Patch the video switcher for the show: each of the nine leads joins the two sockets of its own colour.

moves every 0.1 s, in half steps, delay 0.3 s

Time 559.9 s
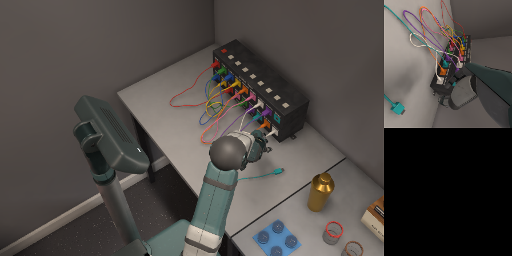C552 R555845486556582511483498599015t515525624i515569625m507543574e509729405

R536558499499510504500
R522532501
hold
hold
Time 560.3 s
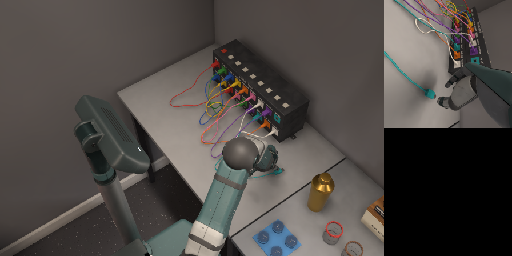C552 R563861481545589500500500600017t515524624i515569625m507543574e518739411

hold
R498512500499492492500
R494526497500486486500
R494536497500488486500
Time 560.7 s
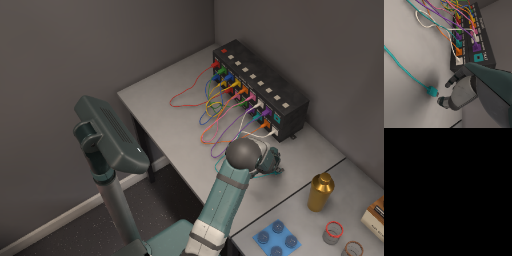C552 R564862481546589500501500600017t515524624i515569625m507543574e519740411

R496538498501490490500
R498532500501494494500
R500522500t500506500i500495500
R500510500
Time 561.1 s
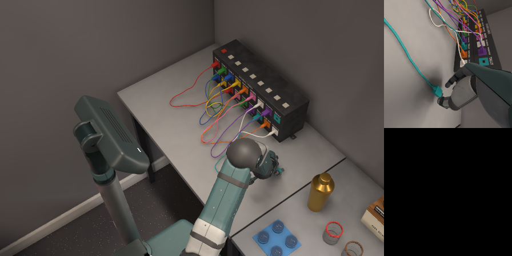C552 R564869481554584504492500600017t515524624i515569625m507543574e520745415

Rt500506500i500495500
Rt500505500i500494500
Rt501504500i501494500
Rt501505500i501494500
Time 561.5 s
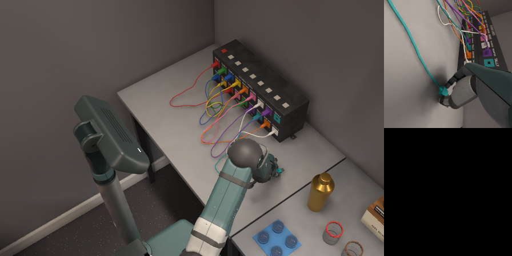C552 R564872481555584505491500600010t515529624i515566626m507543574e521747416

R500502498500500500500t501503499i501496499
Rt501507498i501492497m500500497
R500504498500498498500
R498506498503486480500t500508498i501491498m500500497
R495510495507474463500t501508498m500500497
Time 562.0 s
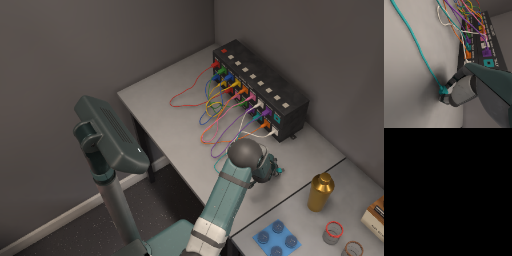C552 R564872481555583505491500600007t515531625i515563626m507543574e521747416

R495512495508474457500m500500497
R495510495509478459500
R496508498505486474500m500500497
hold
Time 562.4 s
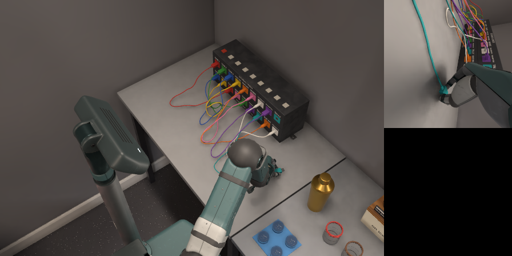C552 R564872480568572515479499598006t515532624i515563626m507544570e521750418

hold
R500502500500500500500t501509498i502489497m500501498
R500500500t502515496i503484495
R500482500t502518494i503481493m500501498
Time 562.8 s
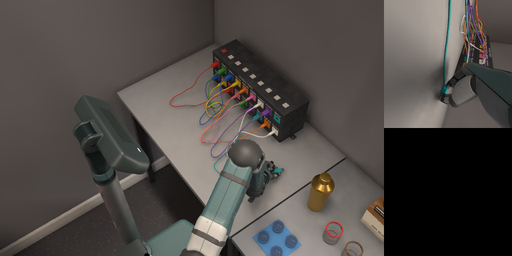C552 R563872480576560523471500596006t515532624i515563626m507544567e521753420

R498456502m500500498
R490418513500498502500t501513496i502486495m500500498
R482392528499496504500t501508498i502490497
R476390543498494504500t501509498i502489497
R472406561497492506500i502490497
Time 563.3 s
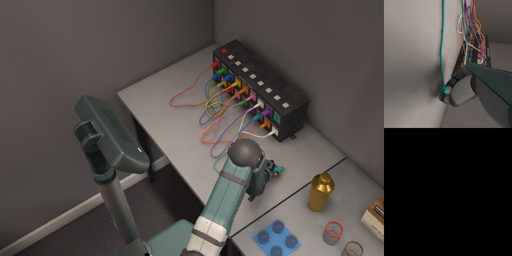C552 R563866481576561523471500596005t515533624i515562626m507545564e518745416

R469434587497490506500i501490497
R468460607499490506500
R479478616499490504500
R492490612500492502500t501512497i502489497
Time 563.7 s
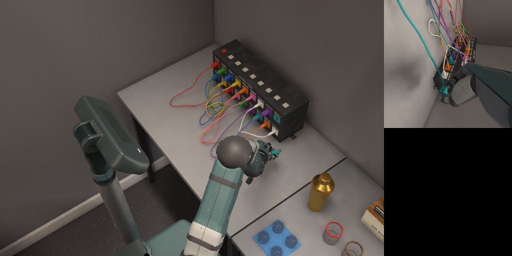C552 R557844492573564526466500594006t515532625i516562626m507545563e510734410

R509498586500496502500t501513496i502487496
R519504555t501515495i502485495
R515504526t502516495i503483495
R503502508502500500500t501514495i502485495
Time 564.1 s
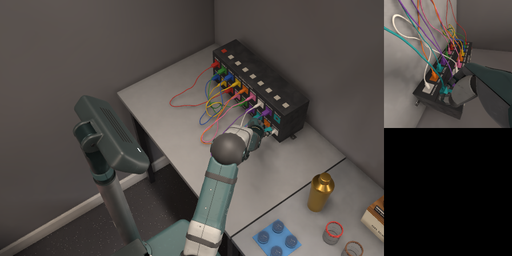C552 R555840515569566529461500592006t515532625i515562626m507545563e509741417

R498500500t501509497i502490497m500500499
Rt501509498i501490497
hold
hold
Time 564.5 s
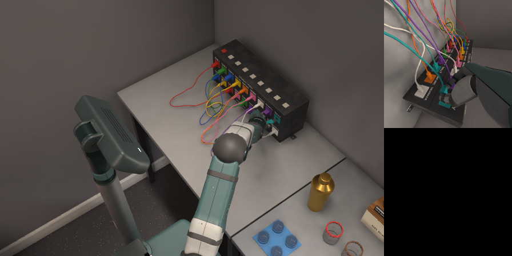C552 R557841521569566529461500592006t515532624i515562626m507545563e510744419

R504496502
R507494507
R507496507500500500500
R505498505
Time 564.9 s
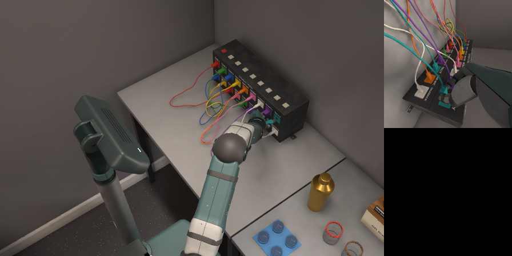C552 R557841521569566529461500592006t515532625i515562626m507545562e510744419

R504500502
hold
R502500502
R501500504
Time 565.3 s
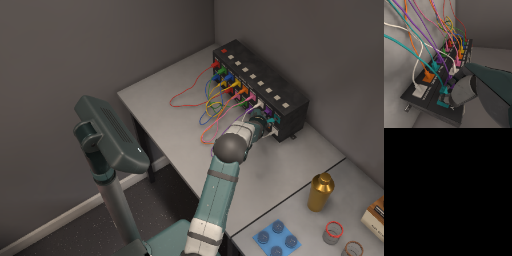C552 R558840522569566529461500592006t515532625i515562626m507545562e510745419

R502500502
R504500502
R504498501500500500500
hold
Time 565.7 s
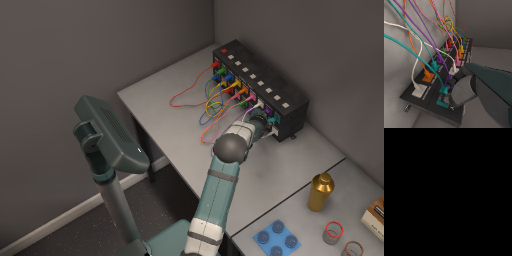C552 R559840522570566529461500592007t515531625i515562626m507545562e510745420

R502502498503498492500
R502504498508494485500
R502504498508492483500
R502502498509492481500t500511497m500500501
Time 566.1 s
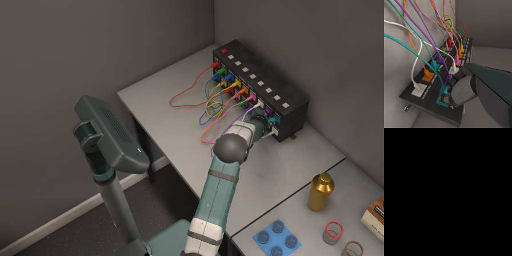C552 R559840523570565529461500592006t515532625i515562626m507545562e511745420

R504502499509494481500t500510497
R504504499508494483500t500512497i502489497
R504502501506496489500t500513496i502487496
Rt500515495i502486495
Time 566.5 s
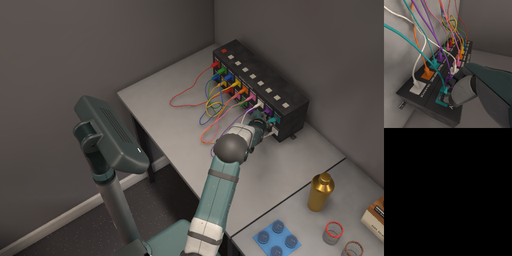C552 R560840522576553537456500590006t516532625i515562626m507545563e511747421

R504500501t500516495i502484495
Rt500518494i503482494
R504500501t501521493i504479493
R508500501t501522492i504478491
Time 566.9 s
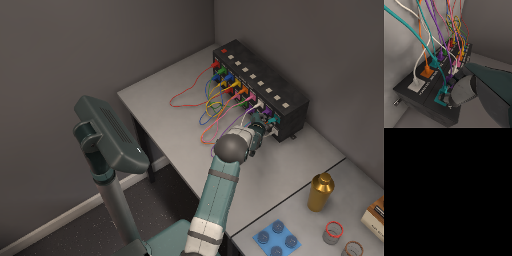C552 R560841522578547540454500589006t516532625i515562626m507545563e511747421

R510500499500502500500i504477491
R510500499i503477491
hold
hold
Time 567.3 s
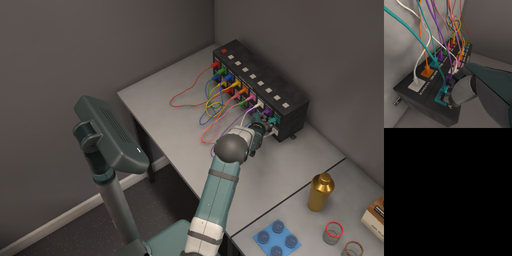C552 R560841522579547540455500589005t516533625i517562626m507545563e511747421

hold
R514502500t500523491i500476490
R520500501498502500500t500524491
Rm500500499
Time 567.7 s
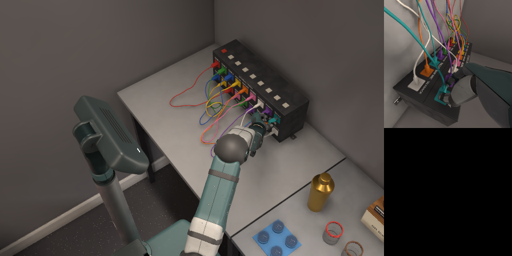C552 R561840522579547540455500589005t517533625i519562626m507545563e511747421

R516500500i504475490
Rt503524491
hold
R516498500t503526490i505474489
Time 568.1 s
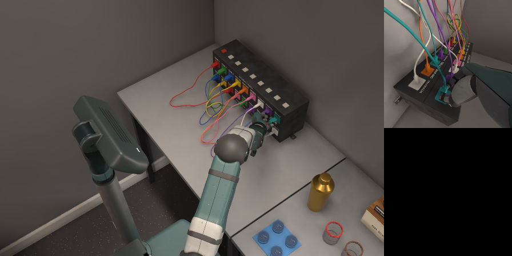C552 R561840522579547539455501589005t515533624i516562626m507545563e512748421

R522500501t503527489i505473488
R526500501502504500500i505472488
R526500501
hold
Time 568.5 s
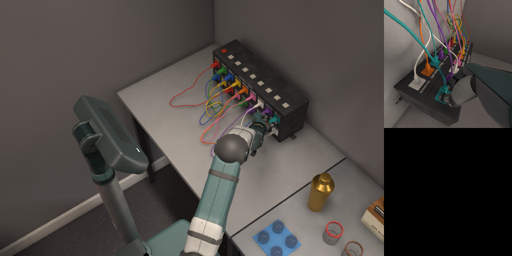C552 R561840522579547539455501589005t515533624i515562626m507545562e512748421

hold
hold
hold
R510500499500500500500t503532485i504467484m500500501
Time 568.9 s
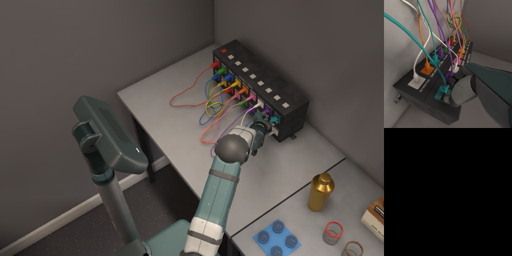C552 R562840523579547539456500590005t516533624i517562626m507545562e512748421

R502500498t503530487i504470486
R502500498t501511497i501489497m499500500
R502500498t500499500i500501500m500500499
Rt501497500i501504500
R504500499500500500500t500495500i500505500
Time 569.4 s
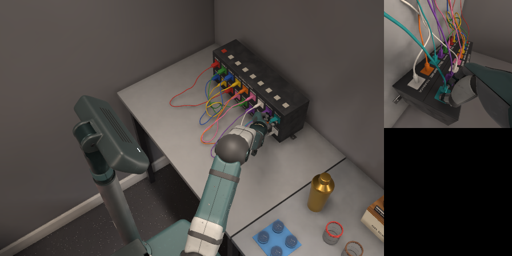C552 R562840523579547539455500589005t515533624i516562626m507545563e512748421

Rt500492499i499508499m500499505
Rt500494500m500499506
Ri499502500m500499506
R499496496i499499500m499500506
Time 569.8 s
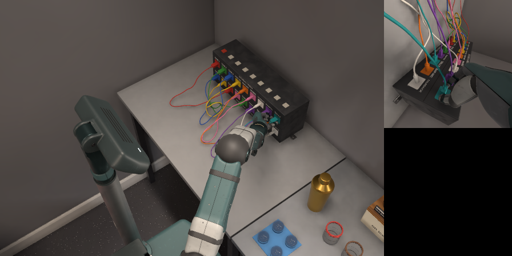C552 R562840523579547539455500589011t515529625i517566626m507545562e512748421

R492472485m499500506
R482448467
R472434438
R467432415500502502500t500495500i500505500m500500502
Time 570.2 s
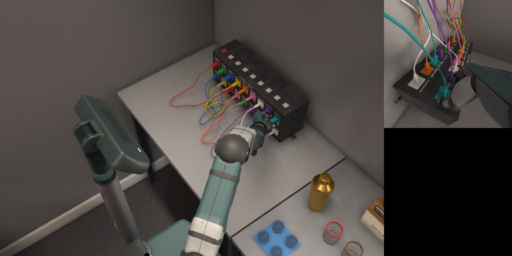C552 R562840522579547539455500589017t515524625i516570625m506543570e511745420

R458442402500506514500
R449458397500512530500
R436472401502520551500
R427480406501528567500
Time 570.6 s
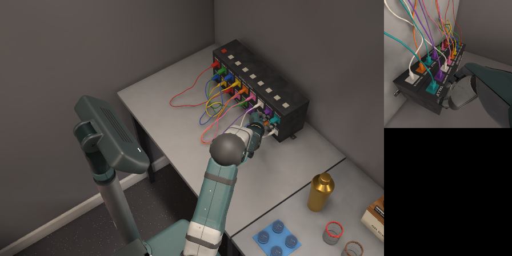C552 R555826508578548539456499590020t515522625i515572625m506543574e505729406

R425482408499534572500
R424484405499538572500
R424486405497542570500
R423488407495544568500
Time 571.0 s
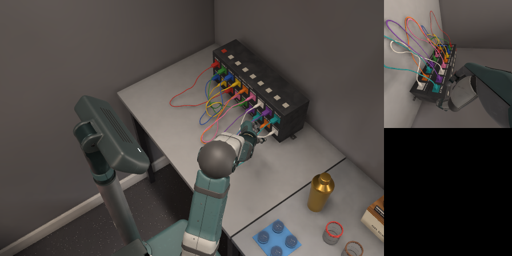C552 R540821487559575529474484595025t515519625i515575625m506543575e497716388

R423488407493546566500
R425490410492546561500
R437492425494540550500
R452494447493530535500
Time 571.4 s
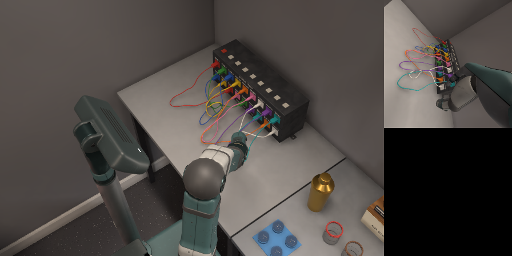C552 R522819466522596515514482597025t515519625i515575625m506543575e489709369

R475498473495516520500
R491500491
hold
hold
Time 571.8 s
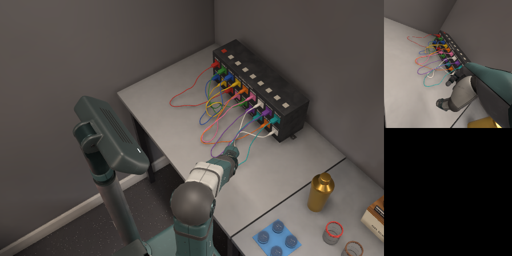C552 R509817451493599510542494590025t515519625i515575625m506543575e484708356

hold
hold
hold
hold
